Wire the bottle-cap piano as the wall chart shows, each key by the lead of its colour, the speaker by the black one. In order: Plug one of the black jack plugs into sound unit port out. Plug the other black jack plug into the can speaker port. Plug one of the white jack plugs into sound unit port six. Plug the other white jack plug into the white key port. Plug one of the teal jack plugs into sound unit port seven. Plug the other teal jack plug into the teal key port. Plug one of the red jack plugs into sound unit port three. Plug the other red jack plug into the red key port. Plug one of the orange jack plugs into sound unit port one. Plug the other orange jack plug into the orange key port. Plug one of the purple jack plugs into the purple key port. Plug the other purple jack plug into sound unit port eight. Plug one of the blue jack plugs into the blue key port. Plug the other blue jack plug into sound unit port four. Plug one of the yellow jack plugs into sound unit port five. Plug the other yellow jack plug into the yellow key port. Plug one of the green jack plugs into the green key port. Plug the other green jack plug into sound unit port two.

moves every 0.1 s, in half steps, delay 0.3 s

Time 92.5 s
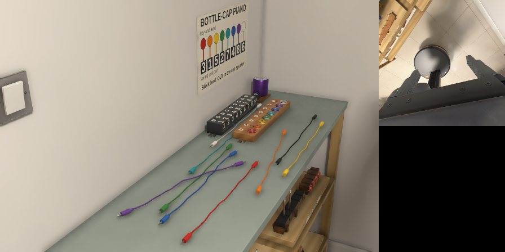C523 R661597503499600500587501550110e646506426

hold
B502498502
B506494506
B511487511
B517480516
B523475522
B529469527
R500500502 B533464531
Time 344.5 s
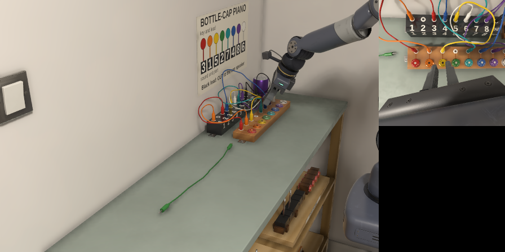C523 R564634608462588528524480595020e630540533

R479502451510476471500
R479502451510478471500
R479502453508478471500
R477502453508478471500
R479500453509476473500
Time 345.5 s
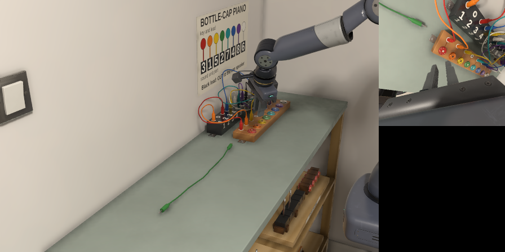C523 R554634582499593537466464587020e622540526

R472506466510478471500
R467510473507478473500
R461514482507476473500
R457518489510476471500
R455520491510478471500
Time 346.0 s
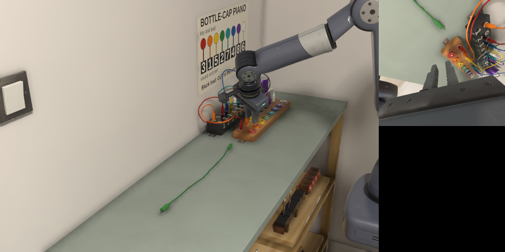C523 R547635570515587548439470573020e610543524

R457522491510478471500
R462528494509478473500
R466534495509476473500
R472540496510476471500
R480540498509478473500
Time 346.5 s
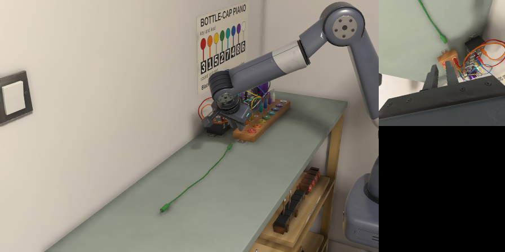C523 R535640566525576560418484556020e593552522

R488524500505486485500
hold
hold
hold
hold
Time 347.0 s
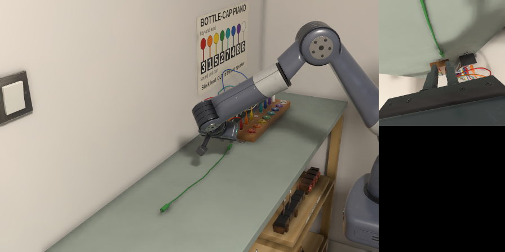C523 R528649565529564571407500538020e580563520

hold
R504500503
hold
R504498503
hold
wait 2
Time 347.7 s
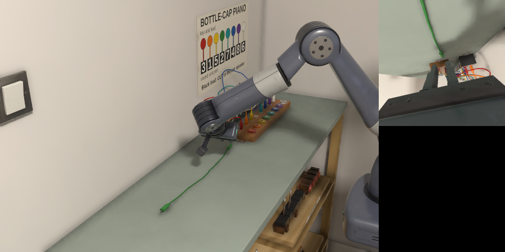C523 R528649565529564571407500538020e580562520

R509516518
R513532535
R514536540
R512532533500502500500
R509528524
R509524518
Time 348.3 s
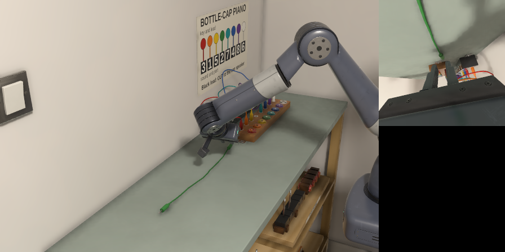C523 R529653569529564571407500538020e579563522

R506514509
hold
R504502501500500500480
hold
hold
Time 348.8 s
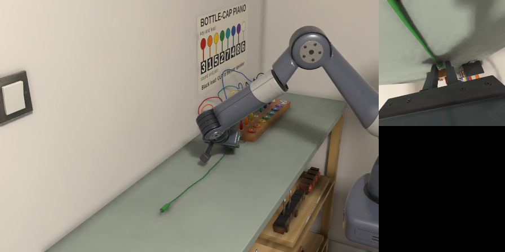C523 R531660575530564571408500538020e577566525

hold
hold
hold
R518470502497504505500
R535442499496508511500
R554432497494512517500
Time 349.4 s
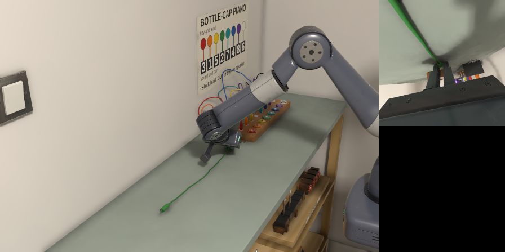C523 R531660575530564571408500538010e577566525

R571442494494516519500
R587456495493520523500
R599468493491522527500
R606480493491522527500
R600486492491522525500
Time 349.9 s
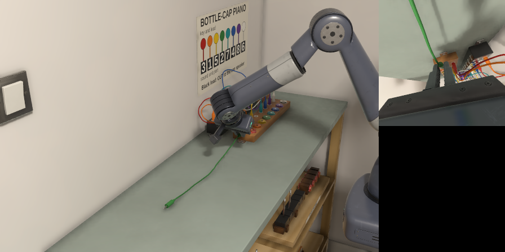C523 R542647574527570566412491546012e591554525

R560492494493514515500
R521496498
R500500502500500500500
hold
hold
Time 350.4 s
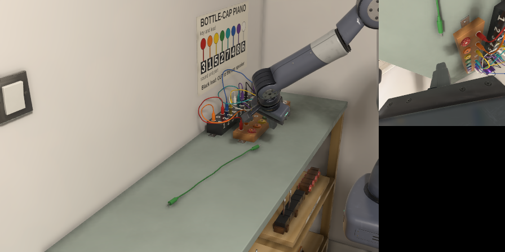C523 R566642573521581555425477562000e616541523

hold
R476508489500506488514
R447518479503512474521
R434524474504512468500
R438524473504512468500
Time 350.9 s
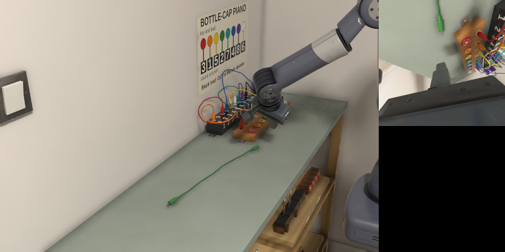C523 R566642573521581555425477562000e616541523

R438522473504514468500
R444520476504512472500
R466512485501508484500
hold
R502498500500500500500
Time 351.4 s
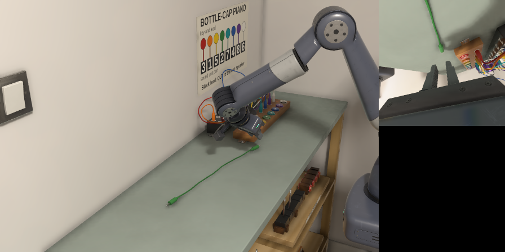C523 R550648566549569554429495571021e588556524

hold
R504502503
R516514513
R527528526500502500500
R529532528
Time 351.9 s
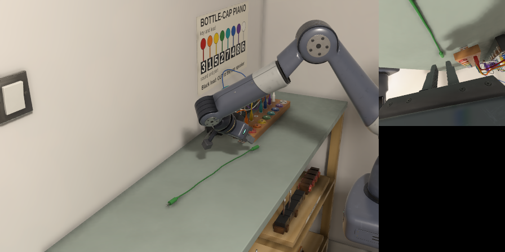C523 R545649564556564553432500573021e580562524

R524530523500502500500
R519526518
R516524513
R509514506
hold
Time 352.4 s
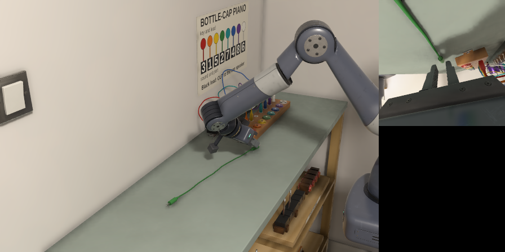C523 R550656569557564552433500574021e580563527

R502498500
R502498500498500500479
hold
hold
hold
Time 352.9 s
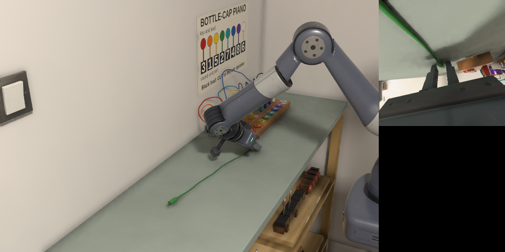C523 R552660571557564552433500574021e579564529

hold
hold
R514470501501504506500
R530440502500506512500
R550432504498510518500
R564442505498514522500
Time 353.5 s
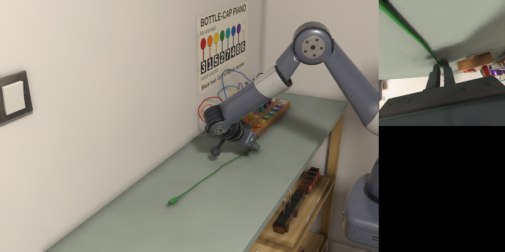C523 R552659571557564551433500574011e579564529

R578456506497516526500
R589470506496518528500
R595478507498518530500
R596482507498518530500
R596484507496518530500
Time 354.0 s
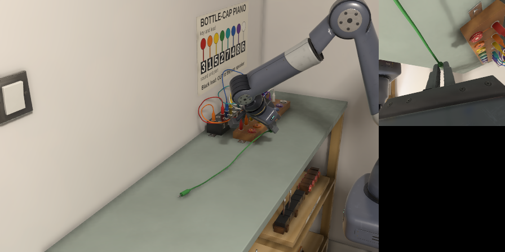C523 R568644572548576544443489582011e601548528

R596482507496520532500
R596482509498520532500
R591484514498518530500
R579486524498518528500
R566486538498518530500
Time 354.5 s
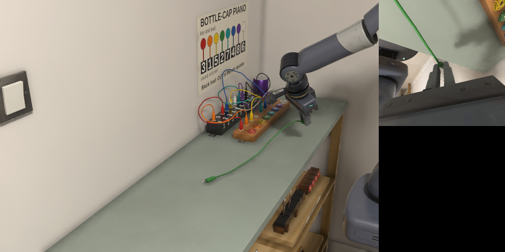C523 R595639575530589533464478591011e633538521

R550488555496518530500
R537490569496518530500
R531492578498520530500
R529492581498520530500
R523492580498518530500
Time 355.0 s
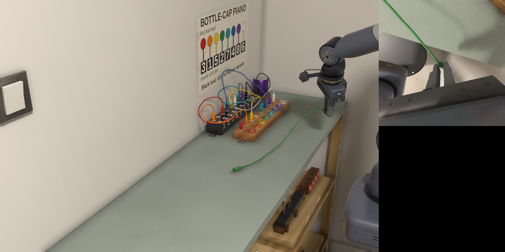C523 R613636586507596527488474596011e648537508

R516492573498518530500
R496496560498518530500
R474500548498518530500
R448504534498518530500
R428506522498518532500
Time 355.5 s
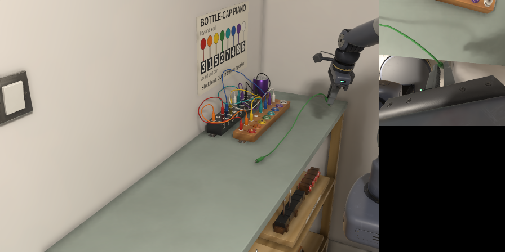C523 R618634607483595525513477597011e643537518

R417506516498518532500
R414506513498520532500
R414508513498518532500
R413510515498516530500
R411512519499514526500
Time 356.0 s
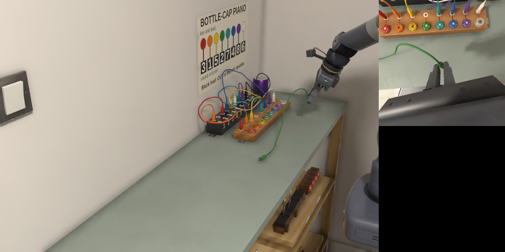C523 R601635614461588527535487593011e640538528

R412516521500512520500
R415522526499508514500
R423528529
R433530529
R444526525
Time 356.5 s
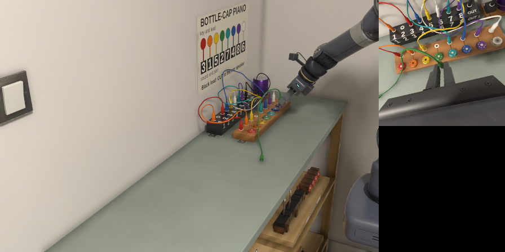C523 R577639619446578532550499587011e635540538

R455518522
R466512518
R482506511
hold
R500500498502500502500
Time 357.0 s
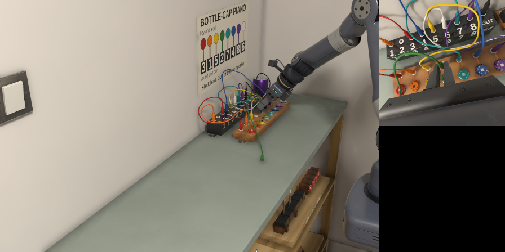C523 R561646626445577532550500587011e625546550

hold
R502498500500500500500
hold
R500500498
hold
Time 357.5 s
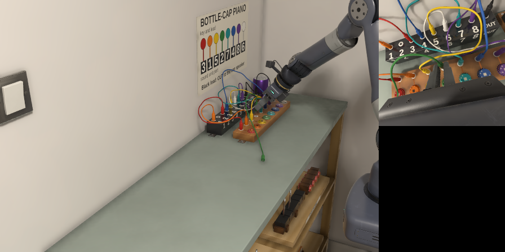C523 R560646627444577532550500587011e624547552

R500504500
R500508500
R500512500
R500514498
R500520498
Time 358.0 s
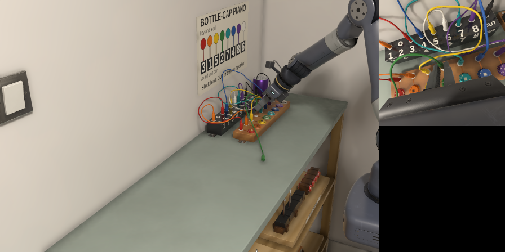C523 R560647627444577532550500587011e624547552

R500524500
R500528500
R502526500
R502524500
hold
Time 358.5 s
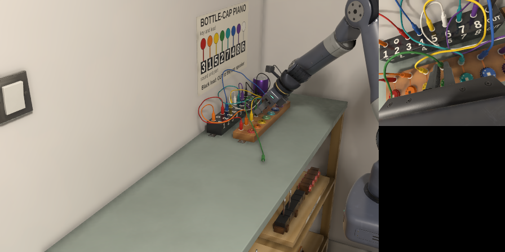C523 R559651627444576532550500587011e622548554

R500508498
R502500498
R502498498
hold
hold
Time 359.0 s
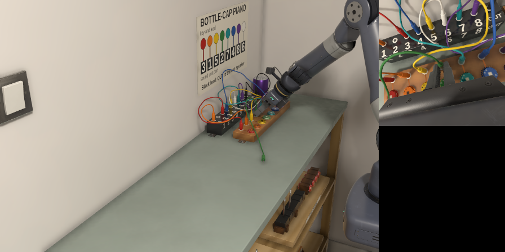C523 R560652627444576533550500587011e622549555

R502498500500500500510
R502498500500500500509
hold
hold
hold
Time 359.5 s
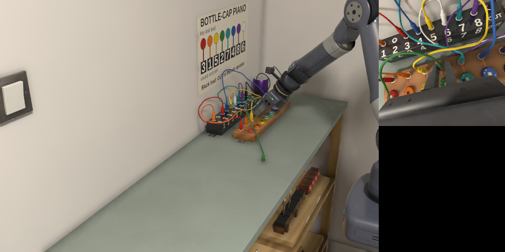C523 R560652627444576532550500587020e622549555

hold
hold
hold
R498500498
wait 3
R516476489496502497500
R530456482491506496500
R533448478485510493500
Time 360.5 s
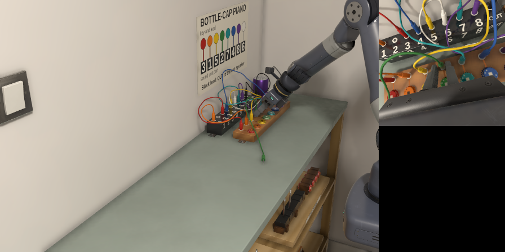C523 R559652627444577532550500587020e622549555

R530454482480512490500
R528456483474516489500
R526460483472518486500
R523466478470520486500
R514474470470520486500
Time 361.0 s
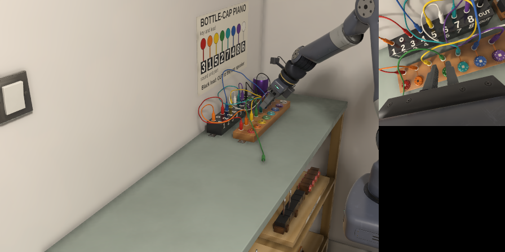C523 R566642623450582527556507583020e627544547

R504486462470518486500
R495496454470518486500
R489506451468520485500
R486508448468518487500
R486510446470518488500
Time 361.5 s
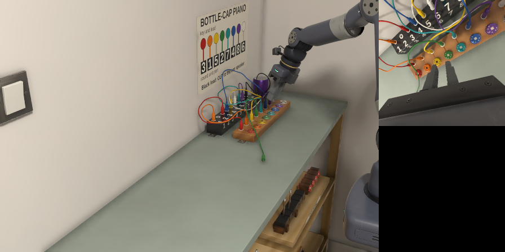C523 R570634616465593510571519568020e628543543

R487510444470518486500
R485508444470518486500
R484508446470518488500
R484508446470520488500
R485508444470520488500
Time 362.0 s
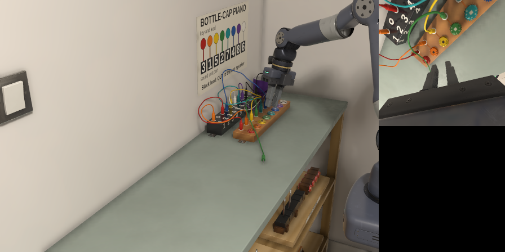C523 R567636601479597488584525547020e623544545

R485508444470518488500
R484506446470518486500
R484506446468518485500
R482508445468518487500
R484514448470518488500
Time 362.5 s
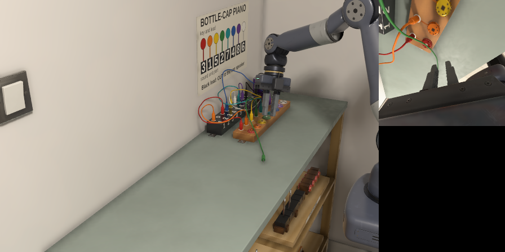C523 R563639586486592464594523524020e618547548

R485516452470520488500
R487522454470520488500
R486526456470518486500
R486528456470518486500
R488528461472518488500
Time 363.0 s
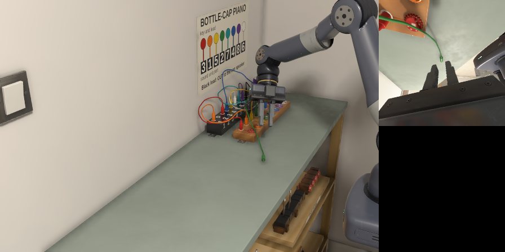C523 R558642572490580441599514501020e612551552

R494516478483512494500
R500504492494504499500
hold
R500498500
R500502498
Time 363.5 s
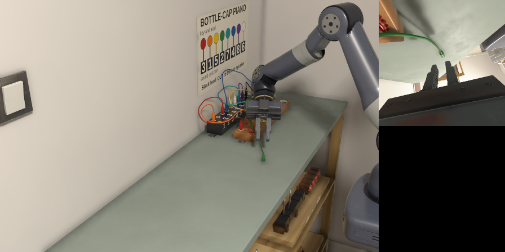C523 R555649562488564424599500484020e606557558

R500514482
R499528465
R498534461
R498532467
R499528475
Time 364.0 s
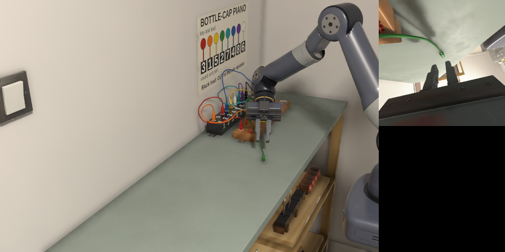C523 R555650560488564424599500484020e605557558

R500522482
R500512490
R500504498
hold
R502498500500500500480
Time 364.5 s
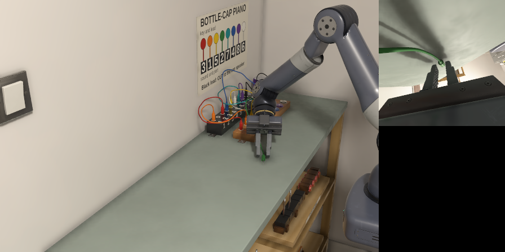C523 R554659552488564424599500484020e602558557

hold
hold
hold
hold
hold
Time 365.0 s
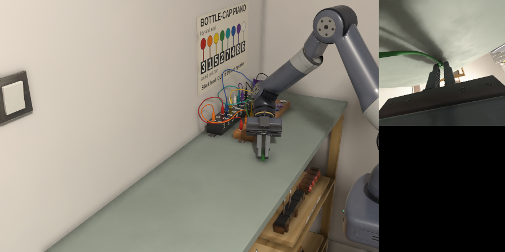C523 R554659552488564424599500484011e602558557

R504476509507494504500
R506450520515490507500
R511440529522486511500
R511444535526484511500
R511450537528482512500
R511454537530482514500
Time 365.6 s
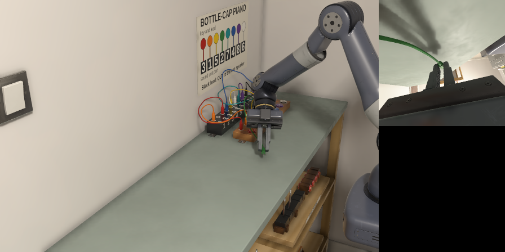C523 R555652555489570429599505489011e605555554

R511456539530482514500
R512460539530480514500
R511462539530480512500
R511460539532482513500
R511460539532482515500
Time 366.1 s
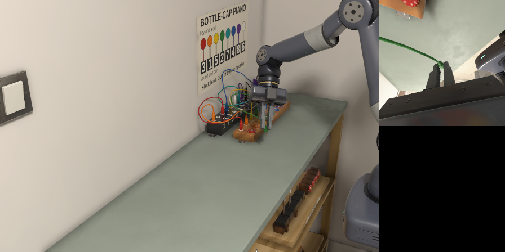C523 R558639565489585449598518510011e615547545

R509462538530482514500
R506464540530480514500
R502466541530480514500
R496472542530482514500
R486480540530482512500
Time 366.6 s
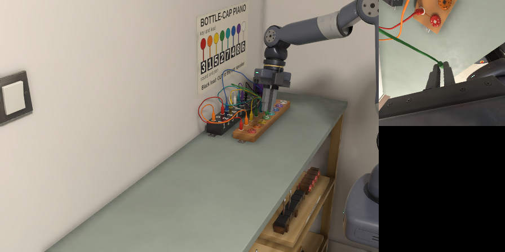C523 R560629576484595473591525533011e623542536

R478488540532482513500
R470494539532482515500
R468498538530480514500
R465498540530480514500
R465498540530482514500
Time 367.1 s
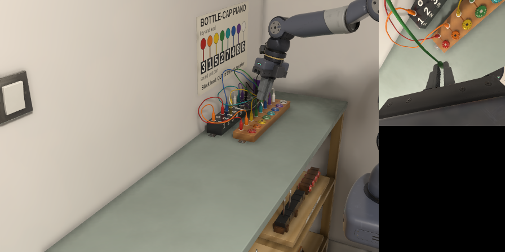C523 R556623587474596497579523556010e627540532

R466498538532482515500
R466496538532482515500
R466496538530482514500
R464498538530482514500
R464504538528484514500
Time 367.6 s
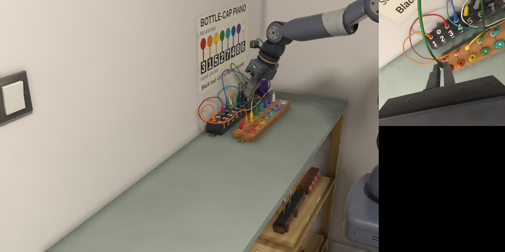C523 R546623598459590518565514575010e626540532

R460520537520486510500
R456538536515490507500
R459554532509494506500
R464562525
R472558519
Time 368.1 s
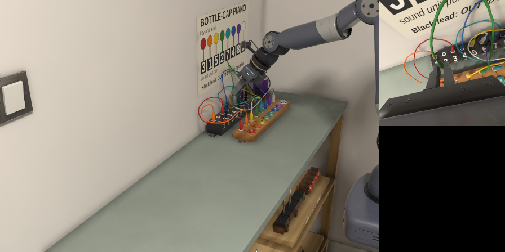C523 R535626608446578531551502586010e622542536

R477548514
R477532514
R477518514
R486508507
hold
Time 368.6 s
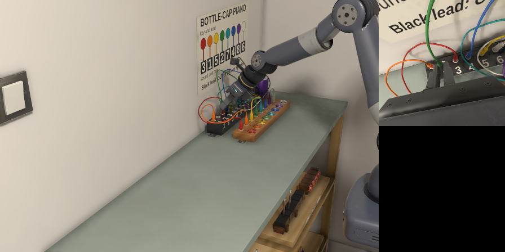C523 R526641614444577532550501587010e611549547

hold
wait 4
R504498501
hold
hold
hold
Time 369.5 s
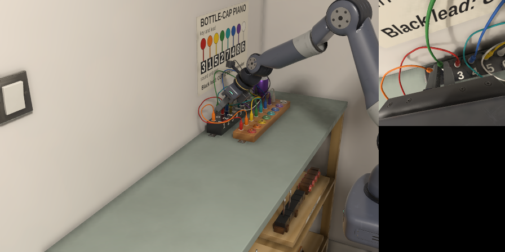C523 R523643616444577532550501587010e608551549

R500504498
R500508500
R500512500
R502514500
R502520498
R502524498
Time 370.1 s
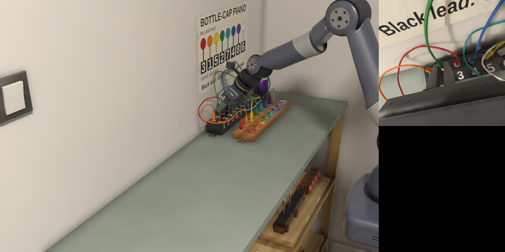C523 R523644616444577532550501587010e608551549

R500528498
R500526498
R500526498
R500516498
R502508498
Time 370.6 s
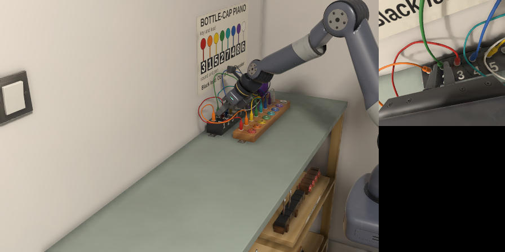C523 R524647616443575533550500586011e606552551

R502500498
R502498498
hold
hold
R502498498500500500510
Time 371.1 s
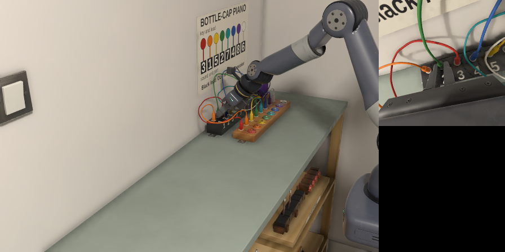C523 R524648616444576532550501587011e606553551

hold
hold
hold
hold
R509482494
R523458486
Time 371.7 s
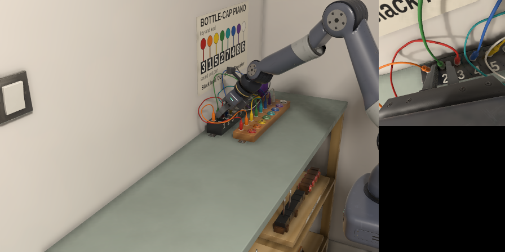C523 R524648616444576532550501587021e606553551

R530434482
R530420484
R532418482
R537422479
R546430473
